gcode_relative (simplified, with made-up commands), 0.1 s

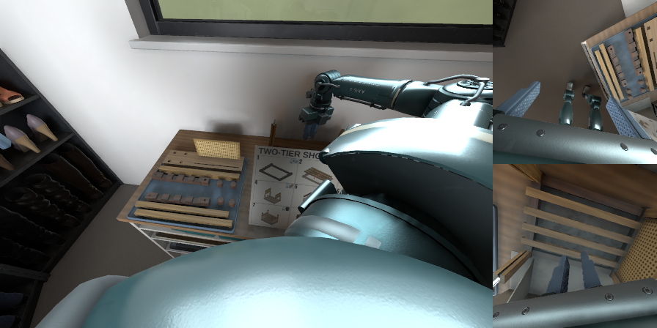R 323 -608 199, 1 0 -100, -35 -94 0, 20. L 526 169 436, 0 0 -100, 0 -100 0, 110. Base. Head -42 47. Camera 88 -53 610, 51 -46 -73, -67 -74 0

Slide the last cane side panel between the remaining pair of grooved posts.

T1 G91 G1 X21.6 Y19.2 Z-0.8 A0.1 B-0.1 C4.3 S20.3
